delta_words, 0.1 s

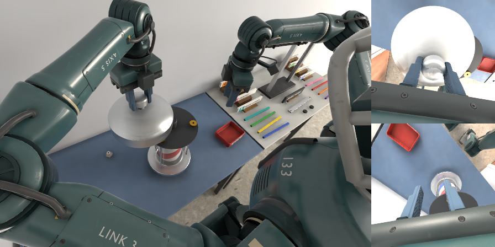R 185 391 440, 0 100 1, 3 1 -100, 40. L -82 356 356, 0 100 1, 73 -1 69, 39. Base. Camera 766, 9 77 63, 99 -11 0

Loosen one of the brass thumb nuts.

R left 23 down 9 near 9 cw 24 L left 47 down 15 near 21 ccw 4 close 10
